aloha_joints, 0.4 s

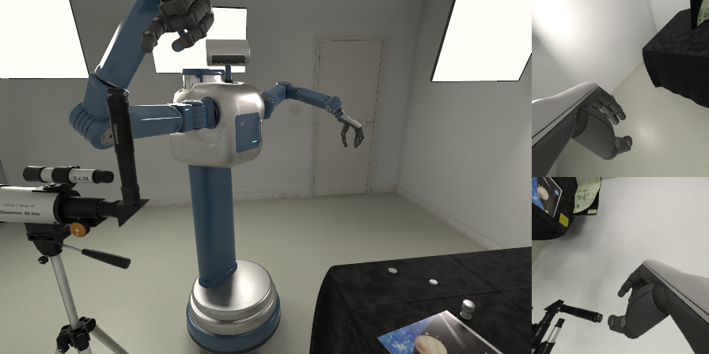R joints 86 76 -31 104 53 -102 -30, 592 -717 837, 20 -75 -62, 96 27 -1, 29, tips 21 31 177, 22 102 178, 9 62 105, -15 58 93, -31 55 84. L joints 66 116 -74 129 63 -55 57, 461 659 388, 0 0 -100, -87 -49 0, 40, tips 21 -36 177, 30 -97 178, 6 -97 178, -17 -98 173, -39 -101 155. Torso joints 496. Camera 1095 -1065 765, -58 75 -32, 80 60 -1
[1.150, 2.016, -1.291, 2.256, 1.100, -0.953, 1.001, 0.29, 0.021, -0.036, 0.177, 0.030, -0.097, 0.178, 0.006, -0.097, 0.178, -0.017, -0.098, 0.173, -0.039, -0.101, 0.155, 1.506, 1.323, -0.538, 1.821, 0.932, -1.784, -0.530, 0.22, 0.021, 0.031, 0.177, 0.022, 0.102, 0.178, 0.009, 0.062, 0.105, -0.015, 0.058, 0.093, -0.031, 0.055, 0.084, 0.496]

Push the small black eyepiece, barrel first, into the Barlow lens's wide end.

done
